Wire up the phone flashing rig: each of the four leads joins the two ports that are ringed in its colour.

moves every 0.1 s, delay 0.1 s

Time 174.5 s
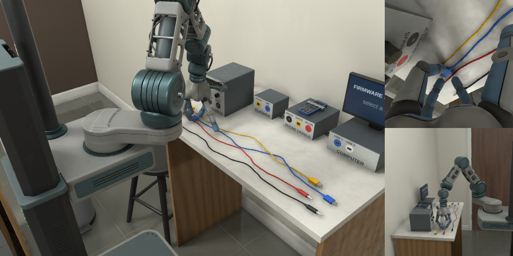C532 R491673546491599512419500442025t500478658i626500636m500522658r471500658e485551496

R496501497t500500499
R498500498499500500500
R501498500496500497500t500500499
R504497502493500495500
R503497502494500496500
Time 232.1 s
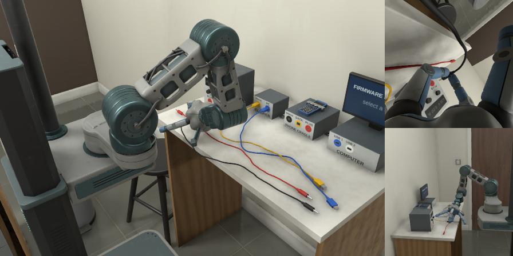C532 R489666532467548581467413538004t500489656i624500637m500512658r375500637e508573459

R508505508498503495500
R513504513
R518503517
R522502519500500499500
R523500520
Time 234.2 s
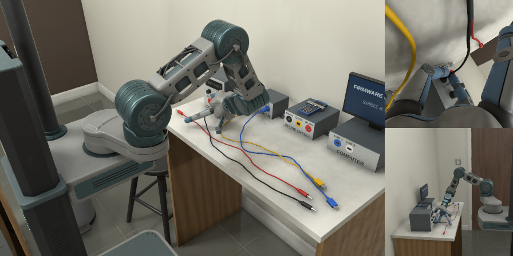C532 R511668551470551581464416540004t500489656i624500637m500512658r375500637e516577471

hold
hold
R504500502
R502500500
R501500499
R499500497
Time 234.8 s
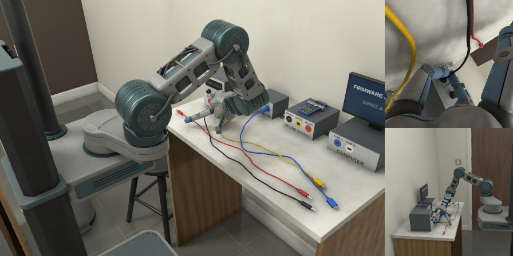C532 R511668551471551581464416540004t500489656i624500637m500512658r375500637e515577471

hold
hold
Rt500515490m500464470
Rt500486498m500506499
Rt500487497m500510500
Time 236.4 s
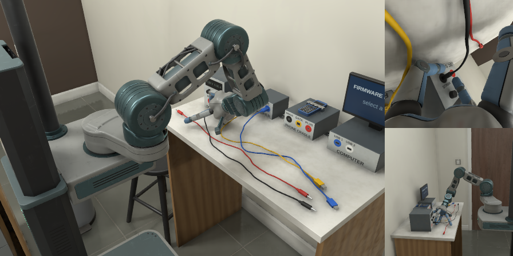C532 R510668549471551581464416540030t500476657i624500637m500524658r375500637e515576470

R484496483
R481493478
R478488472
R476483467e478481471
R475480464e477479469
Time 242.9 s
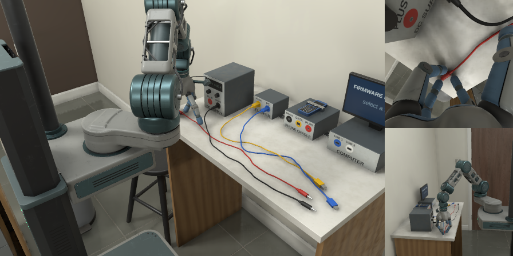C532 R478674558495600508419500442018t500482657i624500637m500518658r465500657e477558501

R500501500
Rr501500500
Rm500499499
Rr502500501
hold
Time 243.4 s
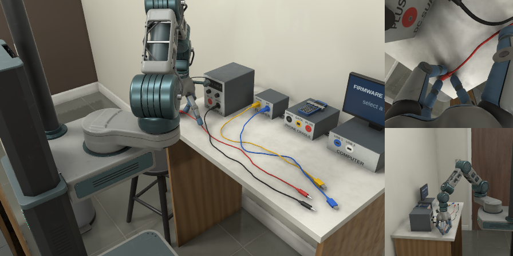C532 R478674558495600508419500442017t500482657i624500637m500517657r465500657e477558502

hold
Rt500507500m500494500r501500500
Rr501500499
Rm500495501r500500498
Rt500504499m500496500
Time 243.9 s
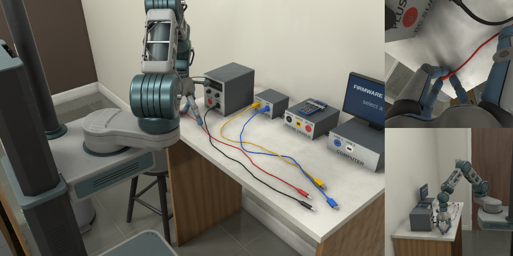C532 R478674558494600508419500442009t500487658i624500637m500514658r466500658e477558501

Rt500505498m500493499r499500498
Rt500507498m500491498r499500500
Rt500508497m500489497
Rt500509496m500488494r500500501
Rt500509494m500487492
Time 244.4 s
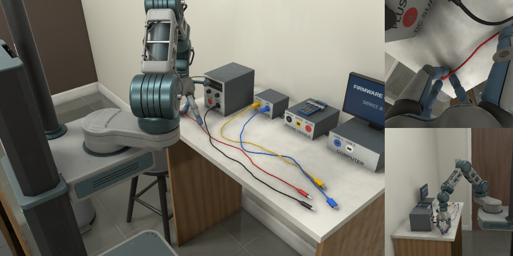C532 R478674558494600508419500442007t500487659i624500637m500513660r465500657e477558501

Rt500510493m500490493
Rt500510493m500491494
Rt500510493m500489493
Rt500509495m500486492
R499498499500502497500t500510494i499500502m500476486r431500495
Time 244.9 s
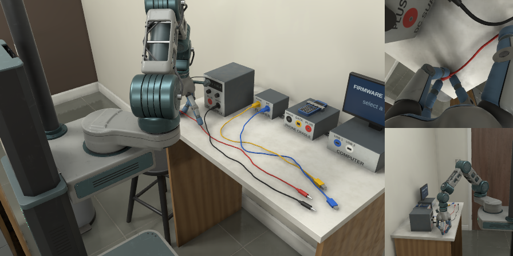C532 R478674558495600508419500442006t500490656i624500637m500515658r465500657e477558502

R499494499500506494500t500523485i497500504m500458468r419500488
R498489501501510490500t500533473i494500506m500448448r435500489
R498487501501513488500i493500506m500449449r477500492
R498486500501514487500t500532474i493500506r501500501
R499485500501514486500i493500505r507500504
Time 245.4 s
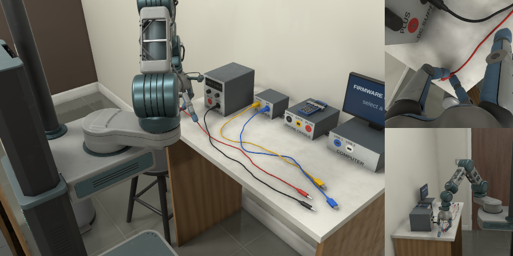C532 R478669558513599508411515458004t500490655i618500644m500513658r394500652e469555500

R498485500501514486500i493500505r507500504
R498486501500514487500i493500505
R498488500500514487500i493500505r504500502
R498490498500514486500i493500505
R498493494501514486500
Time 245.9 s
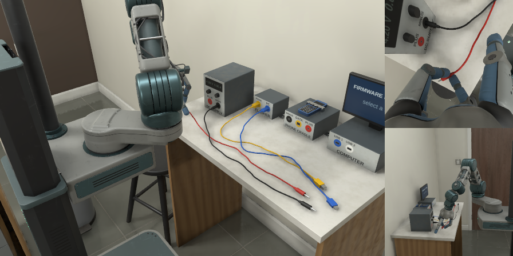C532 R478662557538593503409538481004t500490655i608500651m500513658r402500656e460555503

R498496490501514486500
R498499488501514487500t500531475i501500499
R498501487500514487500
R498502486500514486500
R498502486500514486500i498500501e479517513
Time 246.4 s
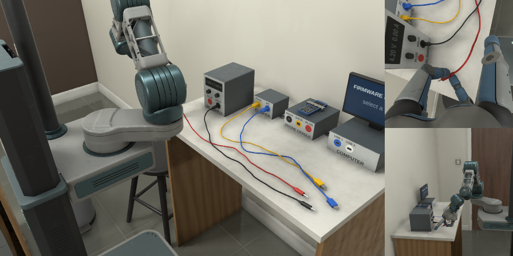C532 R478661551558581492419559505004t500490655i607500651m500513658r402500656e450559510

R498501486501514487500i496500502
R499501486501514487500
R499502488500514487500i496500502
R499503489500514487500i496500502
R500505492500514487500
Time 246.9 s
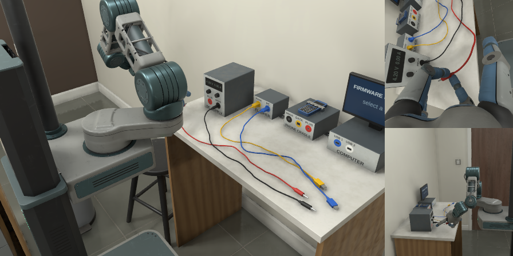C532 R477661543572565476439576524004t500490655i602500654m500513658r402500656e440569518

R502508497501514486500i496500502
R504511502501514486500
R505513504501514487500
R504510503500511490500
R502505502
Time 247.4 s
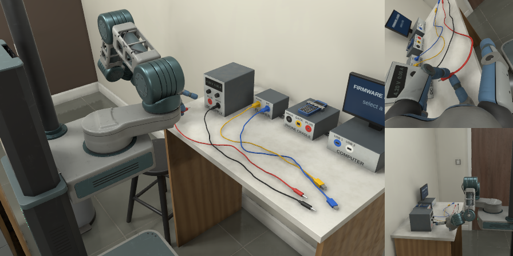C532 R479666543577549458466586537004t500490655i598500656m500513658r402500656e433583534

R501501500500501499500
hold
R500500500
hold
Rt500530479i513500492r488500493
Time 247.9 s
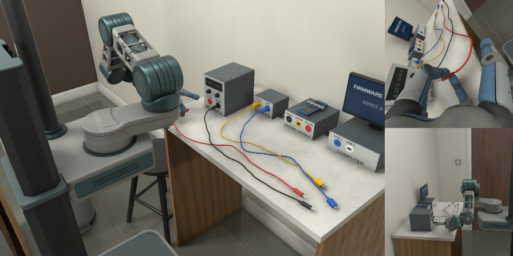C532 R479666543577548457467587538004t500490655i598500656m500513658r402500656e433584535

Ri519500488r480500488
Ri520500487r479500486
Ri518500486r483500487
Ri512500489r488500490
Rr492500493
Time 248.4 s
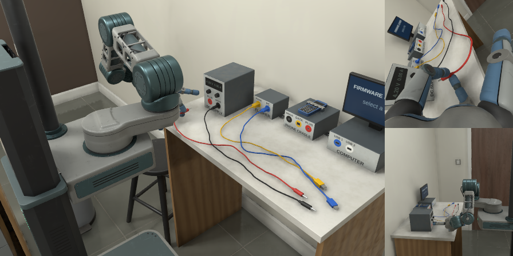C532 R479666543577548457467587538004t500490656i623500639m500513658r378500640e433584535

hold
hold
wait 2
R505501504500500504500
R510503508500500508500
R516502512500500507500
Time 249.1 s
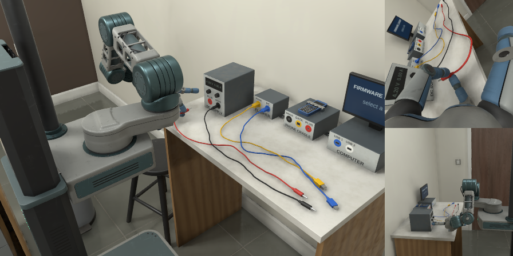C532 R480666544575551457464585537004t500490656i623500638m500513658r374500636e436583535

R519501515
R520500518
R521500519
R521500519
R520500518
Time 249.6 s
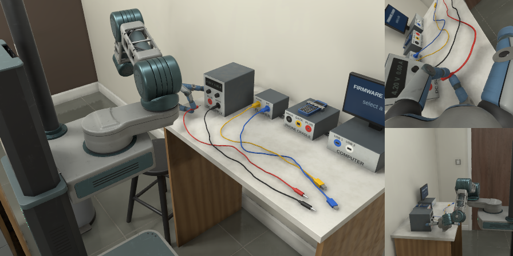C532 R491667553572554457460584537004t500490656i623500638m500513658r374500636e442583543

R516500514
R512500510
R508499507
R507500505
R504500503
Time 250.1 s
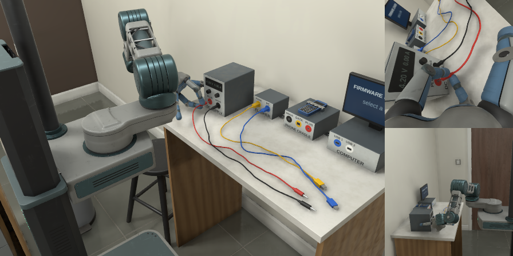C532 R498667559573554457460584537004t500490656i623500638m500513658r374500636e446584548

hold
hold
hold
R504500503
R507500506
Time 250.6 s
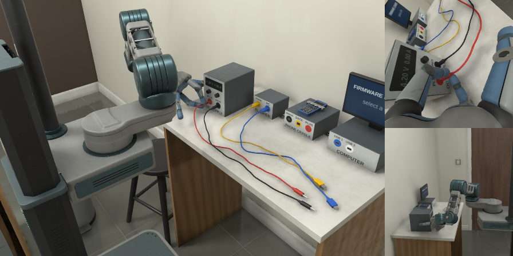C532 R498667560573554457460584537004t500490656i623500638m500513658r374500636e446585548

R509500508e503498510
R509500508
R507499507
R506499505501499499500
hold
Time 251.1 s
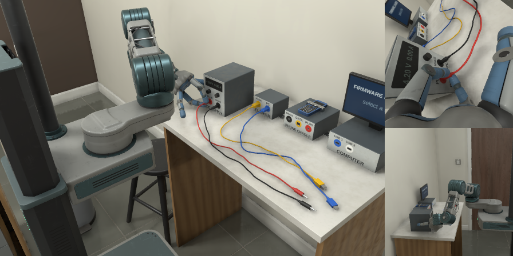C532 R501667562572554457460584537004t500490656i623500638m500513658r374500636e447584551

hold
R503500503
R501500501
R500499500
R499499499
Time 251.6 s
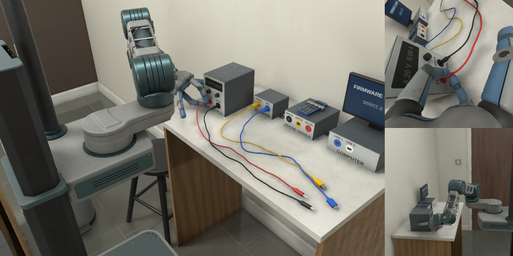C532 R501667562573554457460584537004t500490656i623500638m500513658r374500636e446584551

R499499499
R499499499
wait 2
Rt500499497m500482487r500500499
Rt500487497m500510500
Rt500487497
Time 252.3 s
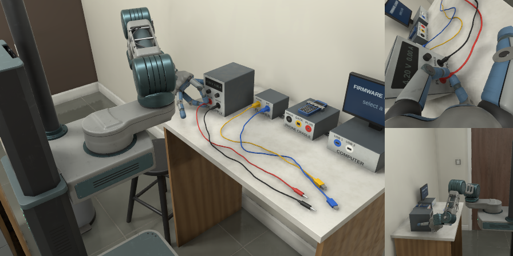C532 R501667562573554458460584537008t500487654i623500638m500514657r374500636e446584550

Rt500487496m500510499
Rt500494502m500511500r498500498
Rt500499504m500505500
Rt500501505m500501501
hold
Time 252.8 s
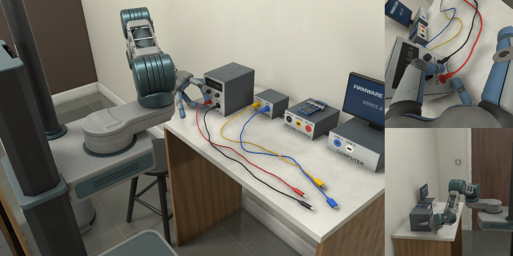C532 R500667561573554458460584537032t500476656i623500638m500526657r376500638e446584550

hold
Rt500500501
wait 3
R494500496
R488499491
R481496486
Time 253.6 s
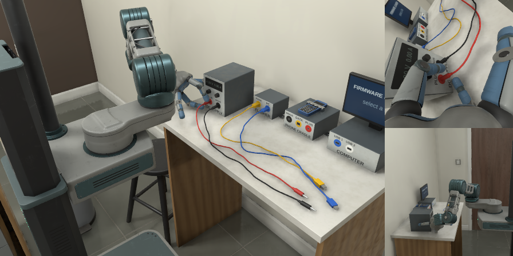C532 R498667560573553458460584537030t500476658i623500638m500525658r376500638e445583549

R475493483
R469488482
R464484482
R462480481
R464480482
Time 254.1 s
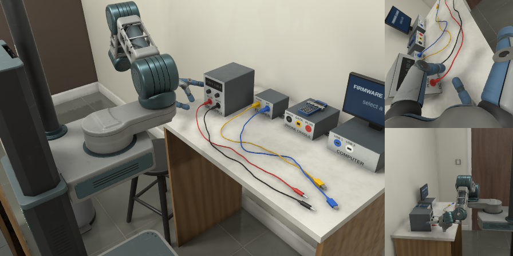C532 R481660551574554459460584538030t500476658i623500638m500525658r376500637e436575539

R477487488
Re496500495
hold
hold
hold
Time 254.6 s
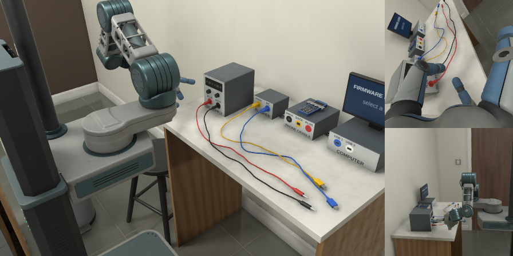C532 R476657548573554458460584537030t500476658i623500638m500525658r376500637e433573536

Rt500502500m500497500r514500511
Rr520500514
Rm500498500r521500514
Rr522500512
Rr523500510
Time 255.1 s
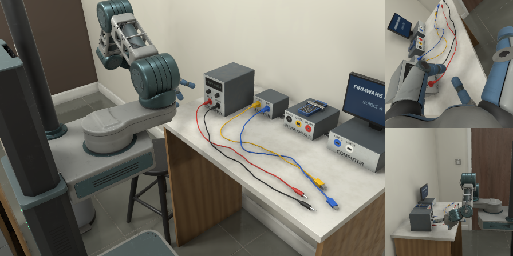C532 R476657548573554458460584537026t500478658i623500638m500522658r397500652e433573536

Rr524500509
Rr524500507
Rr524500505
Rr525500504
Rr525500502
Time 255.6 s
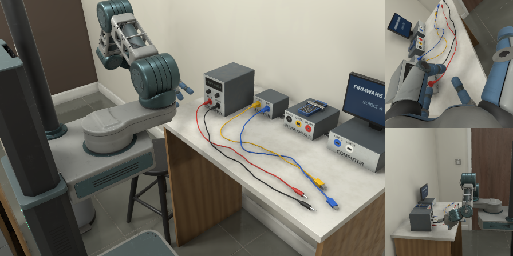C532 R476657548573554458460584537026t500478658i623500638m500522658r432500663e433573536

Rr524500500
Rr518500499
Rr513500498
R507500493502504500500r510500497
R520499482506510500500r508500497
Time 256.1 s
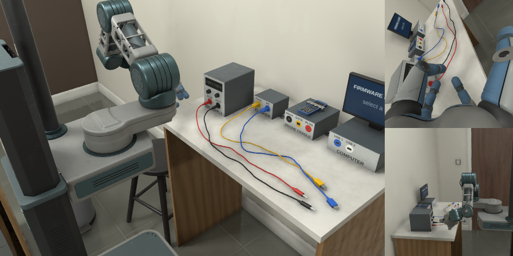C532 R476657547572554457461583539026t500478658i623500638m500522658r459500662e434573536

R531498472509515499500r507500497
R535498469511516499500r506500496
R534498470511516499500
R533498470510516499500e533491470
R534498470510517499500
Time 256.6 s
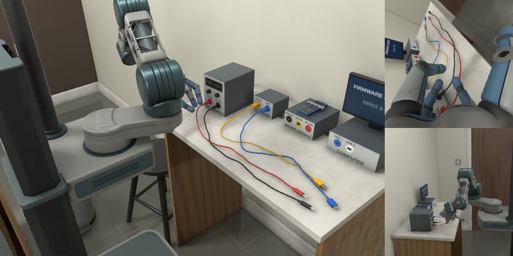C532 R493656531560561449477575562026t500478658i623500638m500522658r467500657e452567523

R534498469511517499500
R534498469511516499500
R533498470510516499500
R533498470510516499500
R534498470510516499500
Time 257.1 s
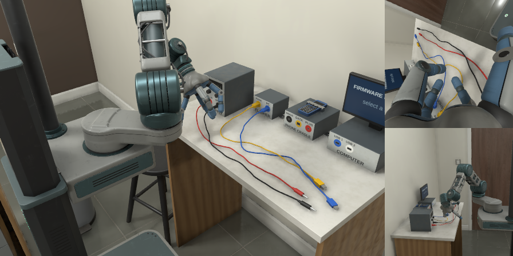C532 R511656515545570445500561579026t500478658i623500638m500522658r467500657e468562508

R534498469511516499500e524494466
R534498469511516499500e523494466
R534497469511516499500e522494467
R534497470510516499500
R534498470510516498500
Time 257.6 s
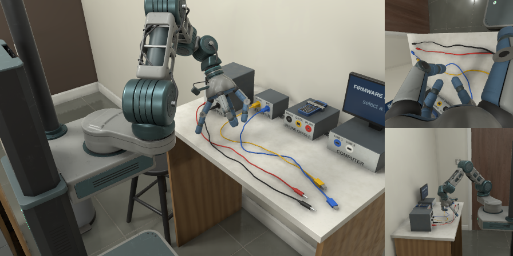C532 R528655499530580449526545585026t500478658i623500638m500522658r467500657e480558491

R533498469510516498500
R533498469511516499500
R533498469511516499500
R534498469511516499500
R534498469510516498500
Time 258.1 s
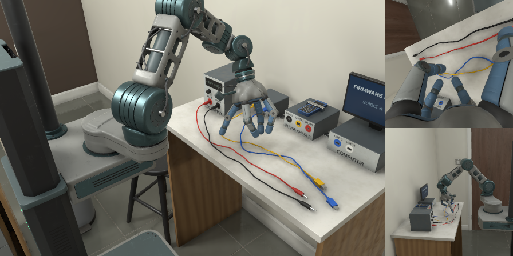C532 R545654483518589457552528581026t500478658i623500638m500522658r467500657e490556476

R534498469510516498500
R533498469511516498500e514506471
R533498469511515499500
R533498468511516499500
R534499469511516498500
